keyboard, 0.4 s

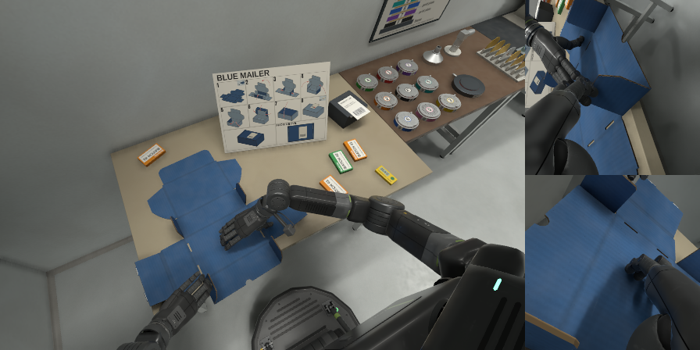R -36 889 282, -3 100 0, -88 -2 -47, 96, tips 15 -37 105, 21 130 107, 4 131 108, -13 131 105, -31 125 83. L -213 823 69, -33 90 31, -76 -5 -65, 96, tips 15 36 106, 21 -132 105, 4 -130 108, -13 -131 104, -31 -125 83. Base. Camera 885, 1 86 51, 100 -1 0

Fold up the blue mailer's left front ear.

R> a1 w1 thumb -1 0 -1 L> d14 f35 w23 k6 e8 j2 index 1 2 3
